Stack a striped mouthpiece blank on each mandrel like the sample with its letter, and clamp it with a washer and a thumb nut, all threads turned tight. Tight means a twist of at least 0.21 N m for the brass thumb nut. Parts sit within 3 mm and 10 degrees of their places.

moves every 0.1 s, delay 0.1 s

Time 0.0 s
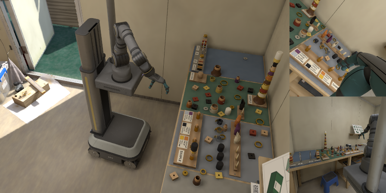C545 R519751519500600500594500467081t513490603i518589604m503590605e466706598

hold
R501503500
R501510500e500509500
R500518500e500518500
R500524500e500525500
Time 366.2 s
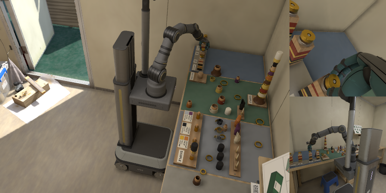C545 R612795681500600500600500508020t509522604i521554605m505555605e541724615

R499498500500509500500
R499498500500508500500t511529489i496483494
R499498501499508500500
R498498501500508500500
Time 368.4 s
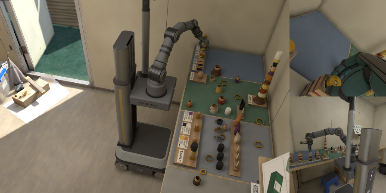C545 R613795682500600500591500459020t513523604i520553605m504557606e543732626

hold
R499499498500500500500
hold
hold
Rt503527489i498486494m501481491
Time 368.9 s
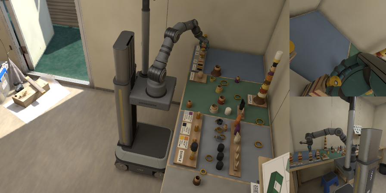C545 R613795682500600501591500459019t512523604i520553605m504557606e543732626

R500499499500500500500
hold
Rm498482492
hold
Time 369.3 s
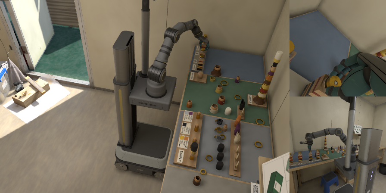C545 R613795682500600501591500459019t512522604i521552605m507556606e543732626

Rt503524492i497489496m498485494
R499498497499499500500t501510498i499496499m500493498
R497498496499495500500t501500500i501500500m501500500
R497498496499494500500t500499500i501501500m501501500
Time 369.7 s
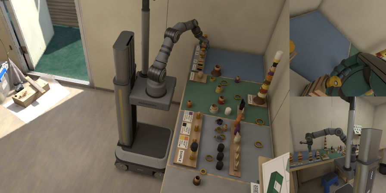C545 R613795682500600500592500460021t512522605i521553605m505557606e543732626

Rt500498500i500501500m501501500
R499499497t499498499i499501499m501501499
Rt500496500i499503499m501503499
Rt500494500i499508499m500507499
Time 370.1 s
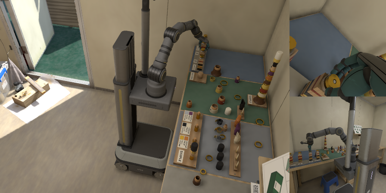C545 R612795681500600500594500465026t512520604i522557605m507560606e543731625

Ri499508499m499505499
Rt500497500i498506500m499502500
R500496499t500499500i499502501m499499500
R500487499i500499501
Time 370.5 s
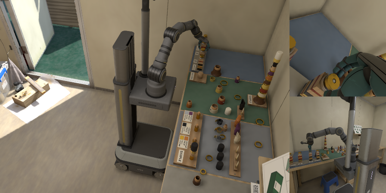C545 R612795681500600500593500465038t512515604i520565605m506565605e543731625

R498475500
R493464501
R485460503
R476462505
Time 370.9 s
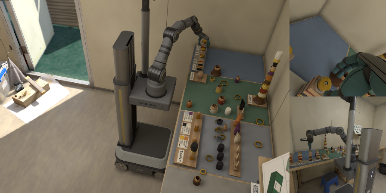C545 R610785682500600500593500465037t512514604i520564605m506564605e542729623

R472471506
R476483505
R483494503
hold
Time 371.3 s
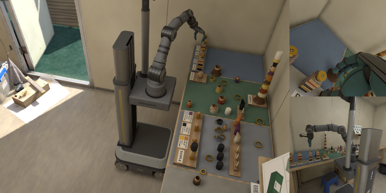C545 R601776684500600500594500465037t512514604i520564605m506564605e538727622

hold
hold
hold
hold
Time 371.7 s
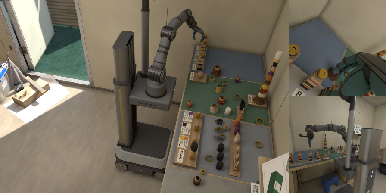C545 R600776684500600500594500465037t512514604i520564605m506564605e537726622

hold
R501500499
hold
R501500499
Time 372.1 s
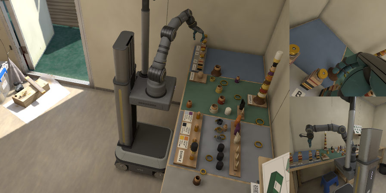C545 R600776684500600500594500465037t512514604i520564605m506564605e537726622

hold
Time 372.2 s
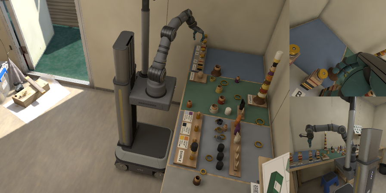C545 R600776684500600500593500465037t512514604i520564605m506564605e537726622

hold
hold
hold
hold
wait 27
done
